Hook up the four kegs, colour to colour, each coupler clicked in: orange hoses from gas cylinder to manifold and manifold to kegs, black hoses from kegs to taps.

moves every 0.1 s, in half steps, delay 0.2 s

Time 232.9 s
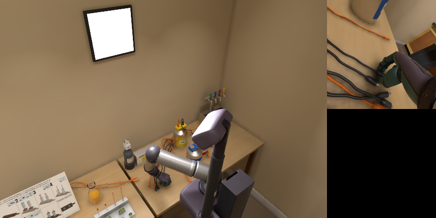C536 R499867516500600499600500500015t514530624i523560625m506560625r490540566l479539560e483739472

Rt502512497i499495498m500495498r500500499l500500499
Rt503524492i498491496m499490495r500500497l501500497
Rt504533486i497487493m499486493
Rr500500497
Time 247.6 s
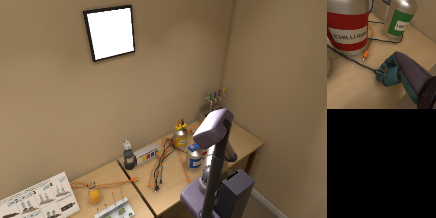C536 R613867570465593508526501597003t517534624i517559625m507545562r490543556l478542551e585742533

hold
Rt500515495i502486495
Rt500518493i502483493
Rt501521492i503480492
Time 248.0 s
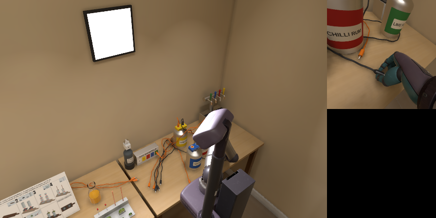C536 R616867570466594508528501596003t517534624i517559625m507545562r490543556l478542551e586743533

Rt501524491i503477490
Rt501520493i503480492
Rt500508498i499491497
Rt501498500i496500500
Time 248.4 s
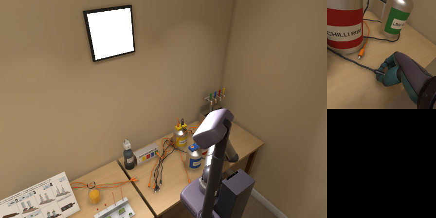C536 R616867570466594508528501596003t517534624i519559626m507545562r490543556l478542551e586743533

Rt501497500i499503500
Rt500495500i499505500
hold
Rt499498500m500500501r500499501l500500501
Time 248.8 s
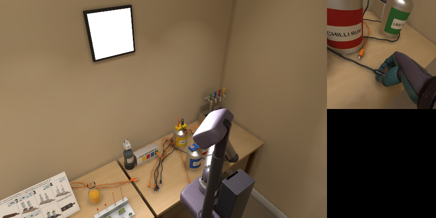C536 R616867570466594508528501596006t517532625i517560626m507545562r490543556l478542551e586743533

Rm500499505r500498503l501498503
Rt499500500m500499506r500496504l501497504
R494492497500500496500i499501500m500497506r500498506l501498506
R488482495498500492500t499500500m500500506
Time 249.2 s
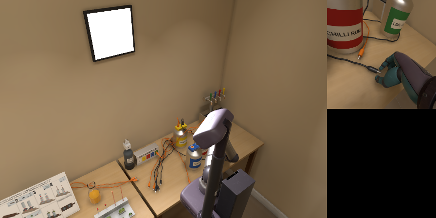C536 R616867570466594508528501596011t516529624i516564626m507545563r490542557l478541552e586743533

R481472494497500481500m499500505r500500503
R477464494494498471500r500500502l500500502
R474464493492498463500m500500502r500500502
R474464493490498460500m500500502r500500502
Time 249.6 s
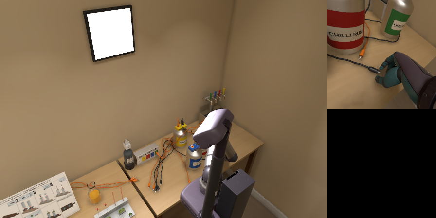C536 R615865569470595508528501596011t516529624i515566626m507543571r490540563l479539558e583740533

R478472493490498460500r500500502
R484478495492498463500
R491486496493500474500
R496492497497500486500
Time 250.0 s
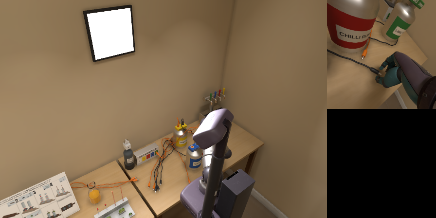C536 R612859568493600502527500596011t515529624i515566626m506543574r490540566l478539559e564734533

hold
R499498498
hold
hold
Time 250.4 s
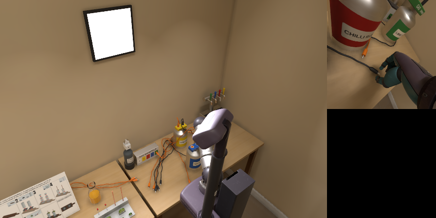C536 R611858568502600500526499596011t515529624i515566626m506543574r490540566l478539559e559733533

Rt500499500i500501500
Rt499491502i500510502m499501510
Rt499477502i501523502m499510530
Rt500466500i504531500m498537547
Rt501468497i507529497m500558540
Ri506518496m501553521
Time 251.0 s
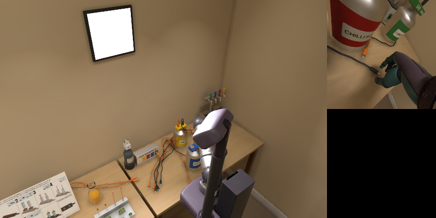C536 R611858568502600500526499596025t515520626i515576628m505544586r490540566l478539559e558733533

Ri505509497m502528503
Rm501512500
Ri502504499m500504500
Rt500510501i501491500m500489500
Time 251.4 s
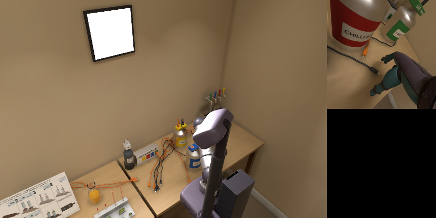C536 R611858568502600500526499596096t515489623i523602625m506602625r490540566l478539559e559733533

Rt500511501i500490500m500489500
Rt499514501i500489500m500489500
Rt499512500i500490500m500488500
Rt500512500i500489500m500488500
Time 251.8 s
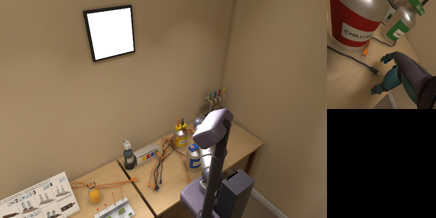C536 R611858568502600500526499596084t516496624i524595626m506596625r490540566l478539559e559733533

Rt500512500i500489500m500488500
Rt500511500i500490500m500488500
Rt500510500i500489500m500488500
Rt500509500i500488500m500487500
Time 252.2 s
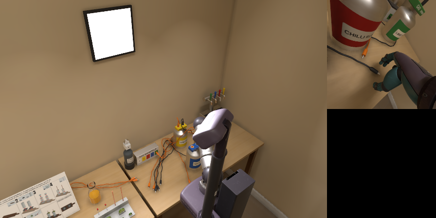C536 R611858568502600500526499596057t515510625i524582626m506583626r490540566l478539559e559733533

Rt500509500m500494500
Rt500509500i500494500m500494500
Rt500502499i500497499m500497499
Rt501510497i499492498m500491497r500501498l501500499
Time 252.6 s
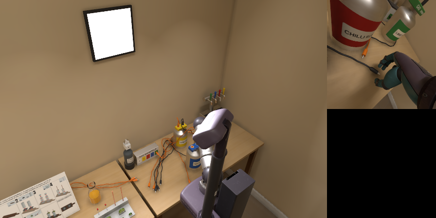C536 R611858568502600500526499596031t515523625i524568626m506569626r490540566l478539559e559733533

Rt500502499i500498499m500498499r500501500l501500501
Rt501512498i499494499m500495499r500500499l500500499
Rt502519494i499492497m500493497r500500497l500500498
Rt500498501i501502501m500502501r500500501l500500501
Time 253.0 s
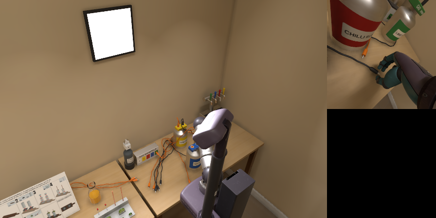C536 R611858568502600500526499596017t515530623i523562624m506562624r490541565l479539559e559733533

Rt499491503
Rm500507503r500500502l500500502
Ri500503501r500500501
hold
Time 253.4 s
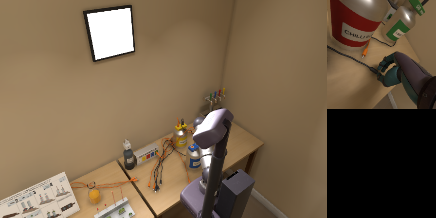C536 R611858568502600500526499596013t516534623i524562625m506563624r490540565l479539559e559733533

hold
R497504504500496500500
R494510510500494500500
R489518514500490500500
R490522516500490500500
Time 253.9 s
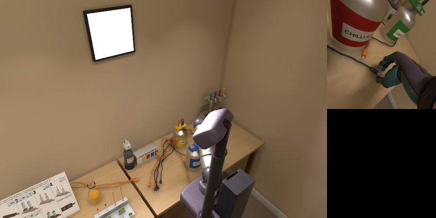C536 R611859569502600500525499597022t515528625i524565626m506565625r490540566l478539560e559734533

R489524514500490500500
R492524511
R495524507500496500500e497530506
R497524504
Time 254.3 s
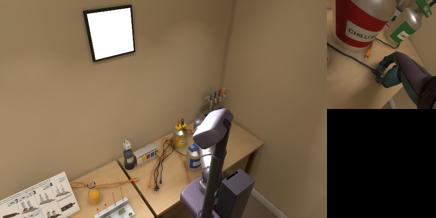C536 R609863572502600500520500598022t515528625i524565626m506565625r490540566l478539560e559737534

R499522498
R499518498
R501514497
R499510498
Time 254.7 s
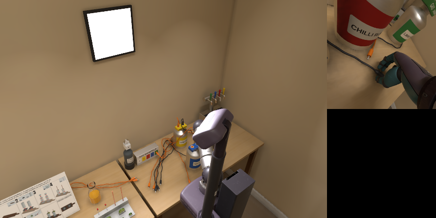C536 R609866572502600500519500598022t515528625i524565626m506565625r490540566l478539560e559741534

hold
hold
hold
R501504497t500507500i500494500m500495500
R501502497
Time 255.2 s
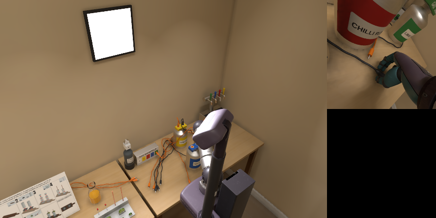C536 R609867572502600500519500598022t515528625i524565626m506565625r490540566l478539560e559742535

R501500497i500494500m500495500
Rt500508499i500494500m500495500
Rt500504499i500499500m500495500
Ri500499499m500495500
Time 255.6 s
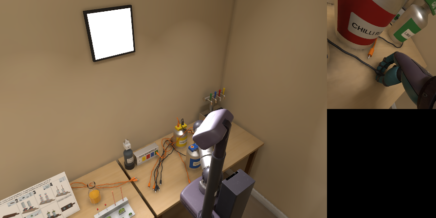C536 R609867572502600500519500598014t515531625i524560626m506560625r490540566l478539560e559742535

Rt501510497i499495498m500497498r500500499
Rt502522493i498489496m500493496r500500497l501500498
Rt503532487i497484494m499489493
Rt504533486i497484494m499487493r500500497l501501497
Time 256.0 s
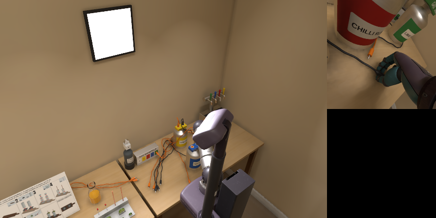C536 R609867572502600500519500598012t515531625i524559626m506558626r490540566l478539560e559742535

Rr500500497l501500497
Rr500500497
Rr500500497l500500498
Rr500500497l500500498
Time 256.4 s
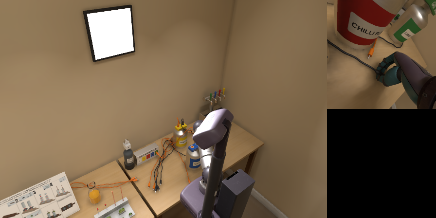C536 R609867572502600500519500598010t515533625i524558626m506558625r490540562l479539556e559742535

R499486498
R499462498r500501497l500501498
R500426500
R498392501501500502500e500400470
R498366501501500506500r500501499l500501498e514374457
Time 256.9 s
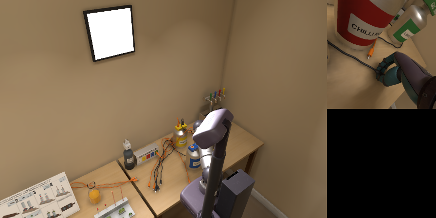C536 R609864572502600500519500598010t515533625i524558626m507558625r490541558l479540553e559737534

R497348504503498514500e533358442
R498340505505498522500e553354428
R497338506505498531500r499501499l500501500e561362419
R497340508506500537500e559380418
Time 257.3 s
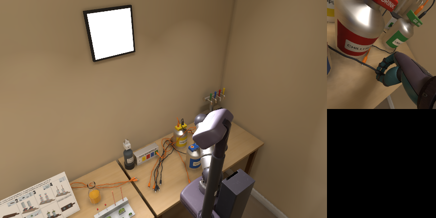C536 R608846573499600501519499598010t515533625i524558626m507558625r490542557l478541551e560722529

R497340511507500544500e552402421
R496348513509500552500
R494356514511498560500
R493372517511498569500
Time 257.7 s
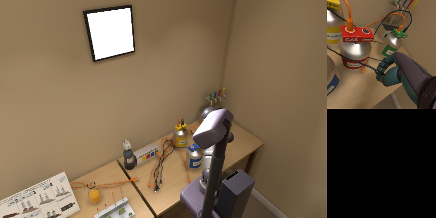C536 R607820575481598505519499598010t515533625i524558626m507558625r490542556l478542551e569702516

R490390521512498575500
R488416524512498579500
R483444529513498581500
R479474533514498583500t503519491i498489495r500501499
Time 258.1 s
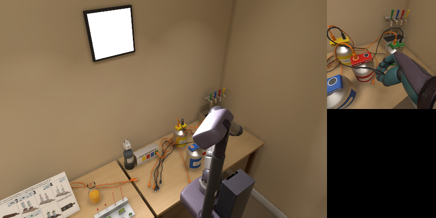C536 R604797579444582511519499598000t516543622i523551624m506554623r490542556l478542551e580696509

R474500541515498582500
R475516538513500570500t499496504i501499502m500501504r500498510l501497509
R482516525509500547500
Rt499498503i499498501m500500503r500498509l501498507
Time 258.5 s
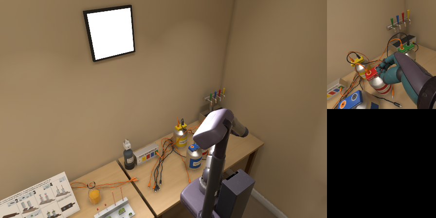C536 R599791584417554515517500598000t516546621i524552624m506551622r490543556l478542551e590703513

Rt500508497i498493497m500497498r500500502l500500501
Rt501515494i497491496m500493496r500500498l500500498
Rt501513495i498493497m500494497r500500497l501500497
Rt501510496i499495498m500496498r500500497l501501497
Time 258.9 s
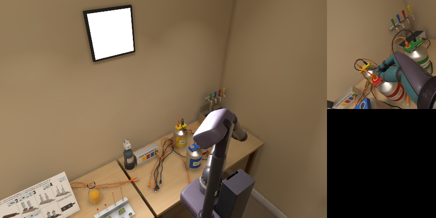C536 R597793588408535516517500598000t515543625i524551626m506551625r490540566l479539559e596711516

Rt501507497i500498499
Rt500494501i502512503m498493492
Rt499475504i498534504m498487476r500500501l501500501
Rt497453501i495543501m499490460r500500502
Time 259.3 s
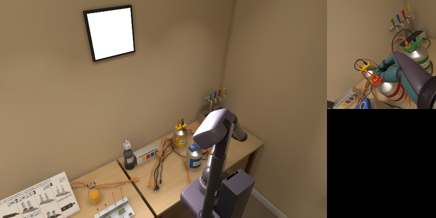C536 R597793588408535516517500598000t515544624i524551625m507551625r490541562l479540556e596711516

Rt498459500i491541496m501500459l500500502
Rt501468496r500500502l500500502
Rt502482496i495513496m501504490r500500502
Rm501501497
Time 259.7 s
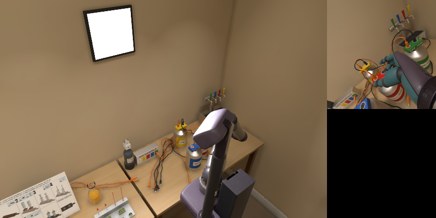C536 R597793588408535516517500598045t513506627i520593628m505539585r490541564l479540557e596711516

Rl500499501
Rm500500499
Rt500502500i500499500
R503492487499504494500t500517502i500489502
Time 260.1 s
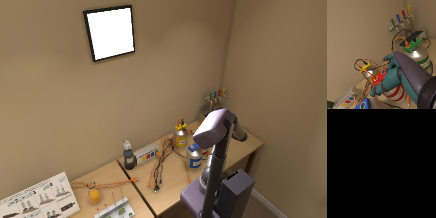C536 R597793588408535516517500598072t515488623i515606624m506544574r490540566l479539559e596711516

R507486474498512483500
R504480460495524469500t500515501i500485501
R497480450490534454500t500511500i500488500
R481482447483542446500t500511500i500489500
R470488446478548439500t500512500i500489500
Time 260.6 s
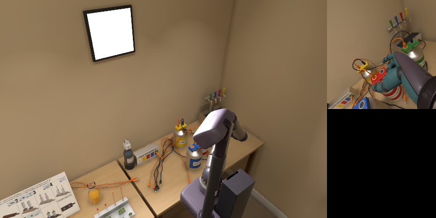C536 R598792585412542521523500597050t515504625i515594626m506544574r490540566l479539560e593706513

R456494446472550438500t500510500i500489500
R448500448467552436500t500509500i500489500
R446504452464548444500t500509500i500488500
R447506458466544452500t500509500i500494500
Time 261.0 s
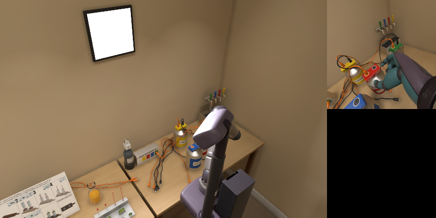C536 R595790578436569534547499589029t515517625i515579626m506544574r490540566l479539560e575688501

R451508462465538459500t500504500i500494500
R449512466466536464500i500498500
R442514467461538464500t500507498i500490498m500500499r500500499l500500499
R436514468458540463500t500501499i500498499m500500501r500499500l500501500
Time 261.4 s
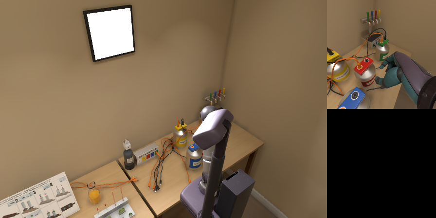C536 R587792571471591530569498573014t515527625i516568626m506544574r490540566l479539560e554679485

R427516468454544463500t501509498i501491498m500500499r500500499l500500499e404526493
R420518467449546463500t500498501i500503501m500500501r500500501l500500501
R412524465443550464500i499502501
R406530461441550468500
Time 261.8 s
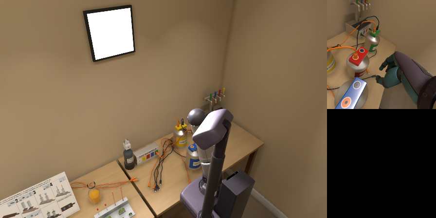C536 R578795565495599511583498556006t516532623i516561624m506543574r490540565l479539559e537683483

R399536458436550472500
R394542456435548479500
R389546451435548484500
R386552449435548488500
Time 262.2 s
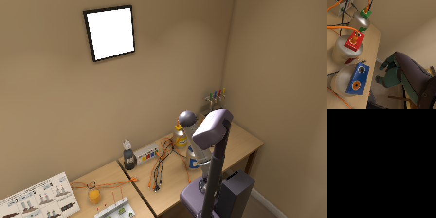C536 R566799558510598483594496535010t515529625i515565626m506543575r490540566l478539560e529690489

R380560447440544493500
R374566444445540497500
R369572439455532501500
R366578437467524501500
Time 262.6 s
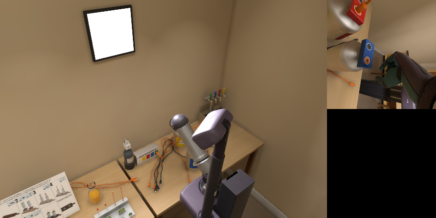C536 R548806549509585448599496510011t515528625i515565626m506543575r490540566l478539560e520706502

R365584435479516502500e457584518
R364588433e453578504
R368596433
R372602436
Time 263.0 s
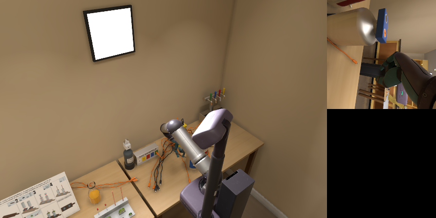C536 R523819537499571430600496495011t515528625i515565626m506543575r490540566l478539560e512724509

R383612439
R393620445
R415622454
R436614463
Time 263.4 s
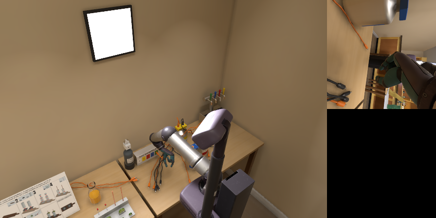C536 R505834528498571429600496494011t515528625i515565626m506543575r490540566l478539560e505734507

R460596476
R478576484
R492548493
hold
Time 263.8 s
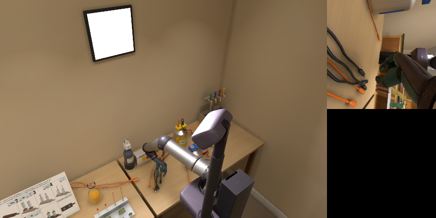C536 R492854522498570429600496494011t515528625i515565626m506543575r490540566l478539560e499755506

hold
hold
R502500499
hold
